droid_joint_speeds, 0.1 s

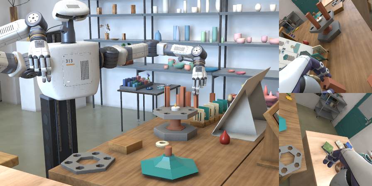R joints 126 69 -90 123 -97 100 -109, 452 -311 320, 0 0 -100, 93 -36 0, 67, tips 15 6 124, 24 88 125, 7 88 126, -10 41 66, -21 39 59. L joints 70 102 -74 90 128 -69 -67, 390 564 125, 0 1 -100, -68 73 0, 21, tips 15 -27 124, 24 -63 126, 7 -63 125, -10 -40 59, -21 -40 53. Torso joints 615. Base. Camera 1775 -895 547, -77 60 -21, 62 79 -2

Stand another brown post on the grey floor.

[0.00, 0.00, 0.00, 0.00, 0.00, 0.00, 0.00, 0.29, 0.000, 0.000, 0.000, 0.000, 0.000, 0.000, 0.000, 0.000, 0.000, 0.000, 0.000, 0.000, 0.000, 0.000, 0.000, 0.06, -0.09, 0.41, 0.46, -0.28, -0.05, 0.80, 0.94, 0.000, -0.022, -0.009, -0.010, 0.017, -0.010, -0.008, 0.013, -0.008, 0.000, 0.000, 0.000, -0.002, -0.005, -0.014, 0.000, 0.000, 0.000, 0.00]
